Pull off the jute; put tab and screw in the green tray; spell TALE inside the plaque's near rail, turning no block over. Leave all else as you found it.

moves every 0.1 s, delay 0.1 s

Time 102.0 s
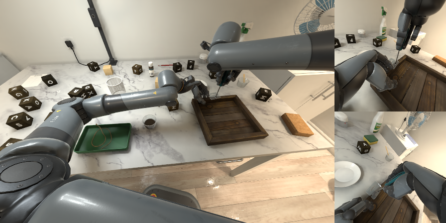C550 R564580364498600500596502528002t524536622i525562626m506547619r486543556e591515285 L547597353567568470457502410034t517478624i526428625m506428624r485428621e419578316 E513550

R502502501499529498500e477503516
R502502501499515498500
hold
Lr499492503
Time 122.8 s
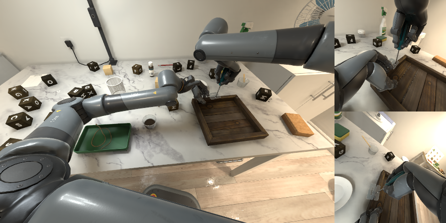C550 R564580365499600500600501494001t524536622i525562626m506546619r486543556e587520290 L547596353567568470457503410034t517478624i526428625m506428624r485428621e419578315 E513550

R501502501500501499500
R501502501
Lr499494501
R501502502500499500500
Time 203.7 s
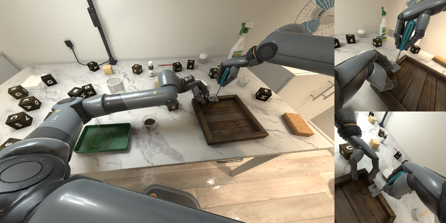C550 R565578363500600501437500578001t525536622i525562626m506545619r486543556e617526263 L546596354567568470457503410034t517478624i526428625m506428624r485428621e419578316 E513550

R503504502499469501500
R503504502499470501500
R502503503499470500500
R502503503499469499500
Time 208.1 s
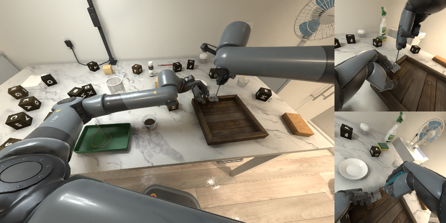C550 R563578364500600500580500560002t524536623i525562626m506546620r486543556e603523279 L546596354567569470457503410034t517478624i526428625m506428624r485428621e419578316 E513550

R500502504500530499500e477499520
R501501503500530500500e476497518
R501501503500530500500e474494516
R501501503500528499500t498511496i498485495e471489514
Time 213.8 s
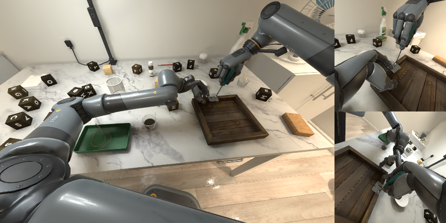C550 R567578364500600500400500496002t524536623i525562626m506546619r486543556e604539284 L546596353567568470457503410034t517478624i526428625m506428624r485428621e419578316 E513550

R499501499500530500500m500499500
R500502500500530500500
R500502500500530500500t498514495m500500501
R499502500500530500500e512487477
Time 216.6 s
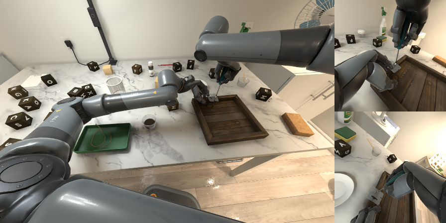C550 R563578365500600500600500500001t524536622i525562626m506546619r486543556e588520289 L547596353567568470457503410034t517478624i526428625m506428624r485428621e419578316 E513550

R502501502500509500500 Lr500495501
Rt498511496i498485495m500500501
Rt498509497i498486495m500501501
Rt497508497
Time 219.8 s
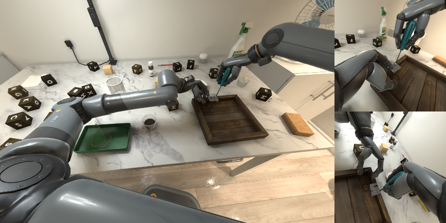C550 R566578363501600500421500562001t525536622i525562626m506545619r486543556e616531267 L546596353567568470457503410034t517478624i526428625m506428624r485427621e419578316 E513550

R502504503499469500500
R502504503499470500500
R502504503499470500500
R502504503499469500500
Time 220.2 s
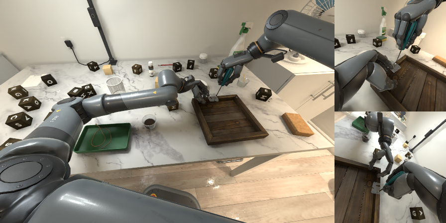C550 R566578363500600501402500521001t525536622i525562626m506545619r486543556e611536276 L546596354567568470457503410034t517478624i526428625m506428624r485427621e419578316 E513550

R502504504499470500500 Lr500497501
R501503504499470500500
R501503504499470500500
R500503503499476500500 Lr500497502
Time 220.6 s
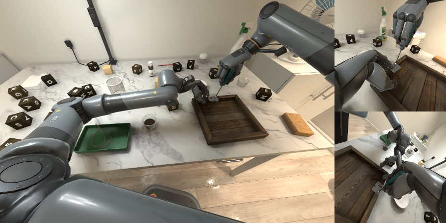C550 R567578364500600500403500476001t525536622i525562626m506545619r486543556e600539288 L546596353567568470457503410034t517478624i526428625m506428624r485428621e419578316 E513550

R500503502499483500500
R501503502499490499500m500501501
hold
hold
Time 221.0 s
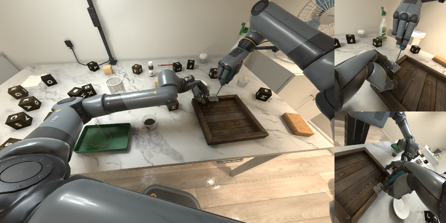C550 R567578364500600499408500461001t525536622i525562626m506545619r486543556e594540292 L546596354567568470457503410034t517478624i526428625m506428624r485428621e419578316 E513550

R500503501500500500500
hold
hold
R501501501500507501500
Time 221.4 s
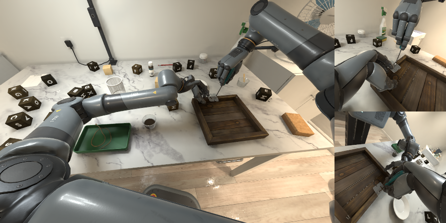C550 R566578364500600500408500461001t525536622i525562626m506545619r486543556e595540292 L546596354567568470457503410034t517478624i526428625m506428624r485428621e419578316 E513550

R502501501500514501500
R503501501500522500500
R502501500500527500500t498509497i499487496m500503502 Lr500496501
R501501499500529500500t498511496i498486495m500502501e527495474
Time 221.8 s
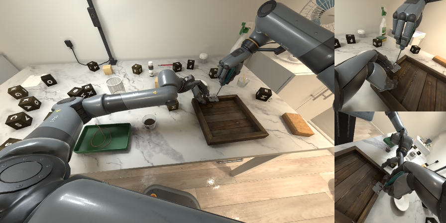C550 R567578364500600500401500485001t525536622i525562626m506545619r486543556e601540287 L546596353567568470457503410034t517478624i526428625m506428624r485428621e419578316 E513550

R500502499500530500500t498513495i498485495m500501501
R500502499500530500500t498515494i498484494
R500502500500530500500
R499502500500530500500e515489476
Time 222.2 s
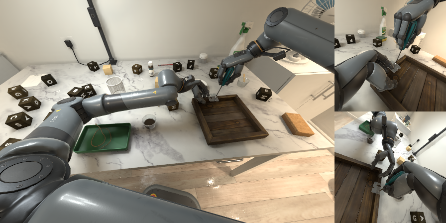C550 R567578363500600500406500534001t525536622i525562626m506545619r486543556e613537274 L546596353567568470457503410034t517478624i526428625m506428624r485428621e419578316 E513550

R499502500500530500500i498484495
R499502500500531500500
R499502500500531500500
R499502500500530500500
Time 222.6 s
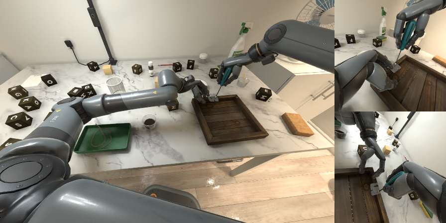C550 R566578363500600500431500572001t524536622i525562626m506545619r486543556e617532265 L546596353567568470457503410034t517478624i526428625m506428624r485428621e419578316 E513550

R499502500500530500500 Lr500496502
R499502501500530499500
R499502501500530499500e499491496
R499502502500530500500
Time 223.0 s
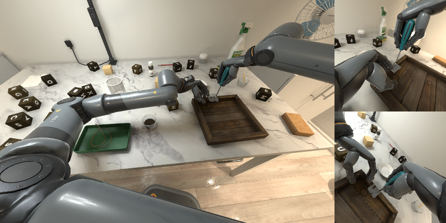C550 R565578363500600500464500593001t525536622i525562626m506545619r486543556e618530261 L546596354567568470457503410034t517478624i526428625m506428624r485428621e419578316 E513550

R499502502500530500500
R498502502499530499500
R498502502499530499500
R499502502500530499500
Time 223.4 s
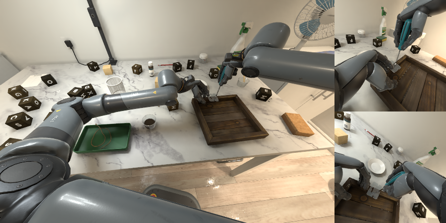C550 R564578363500600500514500599001t525536622i525562626m506545619r486543556e616527265 L546596353567568470457503410034t517478624i526428625m506428624r485428621e419578316 E513550

R499502502500530500500e487494517
R499502503499530500500
R499502503499529499500
R499502503499529499500t498514495i498483494m500500499
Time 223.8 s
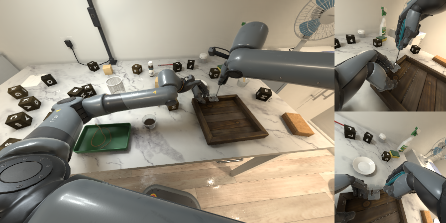C550 R563578363500600500556500583001t524536622i525562626m506546619r486543556e610525273 L546596353567568470457503410034t517478624i526428625m506428624r485428621e419578316 E513550

R499502504500530500500
R499502504500530500500e479496521
R500501503499529500500e478496520
R501501503499529499500
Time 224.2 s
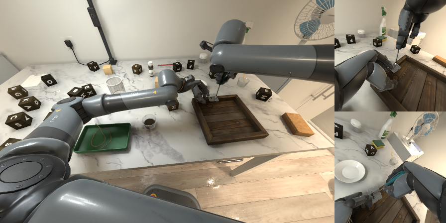C550 R563578364499600500586500550001t524536622i525562626m506546619r486543556e601524281 L546596353567568470457503410034t517478624i526428625m506428624r485428621e419578316 E513550

R501501503499530499500t498512496i498484495m500500501e476499519
R501501503500530500500t498514495i498483494e473490516 Lr500495501
R501501503500529500500t498511496i498485495m500501501e470483512
R501501503500523499500t498510497i498486495m500502501e473484509
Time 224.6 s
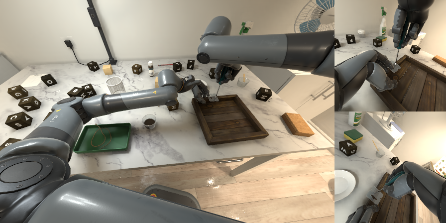C550 R563578365499600500600501507001t524536622i525562626m506545619r486543556e590521288 L546596353567568470457503410034t517478624i526428625m506428624r485428621e419578316 E513550

R501500503499516499500e480490506
R502500502499509500500t498509497
Rm500503502
hold
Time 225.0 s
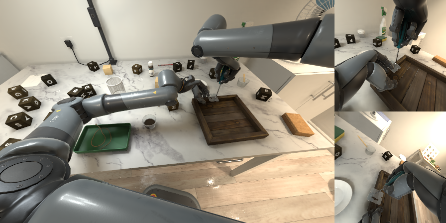C550 R563578365500600500600500492002t524536622i525562626m506546619r486543556e585518290 L546596353567568470457503410034t517478624i526428625m506428624r485428621e419578316 E513550

Ri499487496
hold
R500502502e497496499
R499503502e495494499
hold
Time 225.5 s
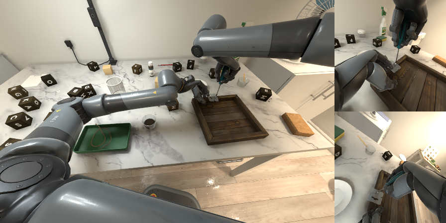C550 R563578365500600500600500492002t524536622i525562626m506546619r486543556e584518290 L546596353567568470457503410034t517478624i526428625m506428624r485428621e419578316 E513550

R500502501500500500500
Lr500496502
Rt498510497i498486496m500502501
Rt498509497
hold
R501502501500499500500
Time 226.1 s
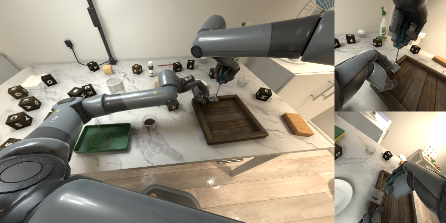C550 R563578365500600500600500492002t524536622i525562626m506546619r486543556e584517290 L546596353567568470457503410034t517478624i526428625m506428624r485428621e419578316 E513550

R501503501500493500500
R501504501500486501500t499511496i498485495
R500504500499479501500t499513495m500501500
R500504499499473500500t499515494i498484494m500500501
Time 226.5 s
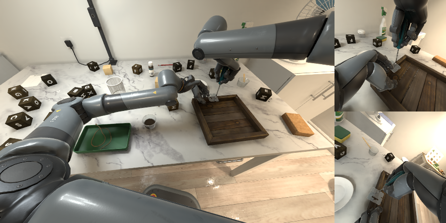C550 R563578365500600501600500507002t525536622i525562626m506546619r486543556e588516287 L547596353567568470457503410034t517478624i526428625m506428624r485428621e419578316 E513550

R500504499499471500500t499514495
R500504499499470501500
R500505499499470501500m500501500
R501505499499469501500
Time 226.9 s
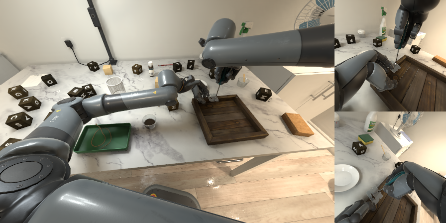C550 R563578364500600500588500548001t525536622i525562626m506545619r486543556e598515280 L546596354567568470457503410034t517478624i526428625m506428624r485427621e419578316 E513550

R501504499499469501500
R502504499499470501500
R502504499500470501500
R502505499500470501500
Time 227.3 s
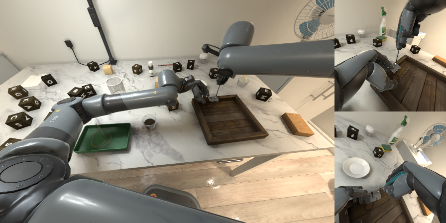C550 R563578364500600500558500581001t525536622i525562626m506545619r486543556e607518271 L546596353567568470457503410034t517478624i526428625m506428624r485428621e419578316 E513550

R502505500499469500500
R502504500499469500500
R503504500499470501500
R503505500499470501500
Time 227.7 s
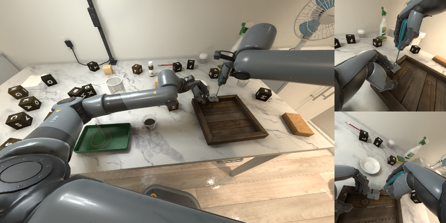C550 R564578363500600501516499599001t525536622i525562626m506545619r486543556e614521264 L546596353567568470457503410034t517478624i526428625m506428624r485427621e419578316 E513550

R503505500499470501500
R504505501499470501500
R504505501499470500500 Lr500497501
R504505501499470500500
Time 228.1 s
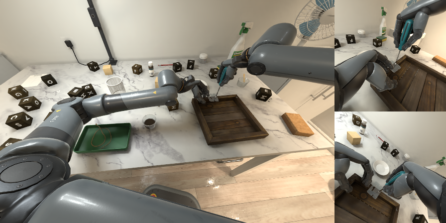C550 R565578363500600500472499596001t525536622i525562626m506545618r486543556e617523261 L546596354567568470457503410034t517478624i526428625m506428624r485427621e419578316 E513550

R504504502499469500500
R503504502499469500500
R503505502499470500500
R503505502499470500500
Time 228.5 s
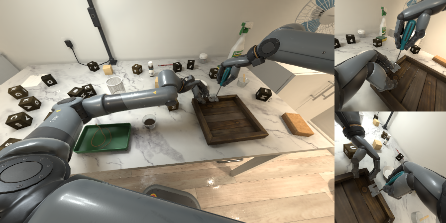C550 R566578363500600501433500574001t525536622i525562626m506545619r486543556e616528264 L546596354567568470457503410034t517478624i526428625m506428624r485428621e419578316 E513550

R503504503499470500500
R503504503499469500500
R503504503499469500500
R502505503499469500500t497514495m500501501
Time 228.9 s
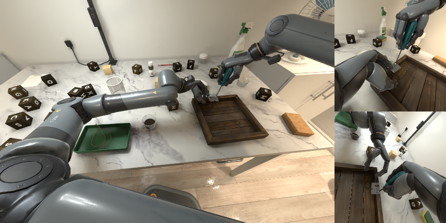C550 R566578363500600501407500537001t525536622i525562626m506545619r486543556e612534273 L546596353567568470457503410034t517478624i526428625m506428624r485427621e419578316 E513550

R502504504499470500500
R502504504499470500500
R501504504499470500500
R501504503499470499500 Lr500497502
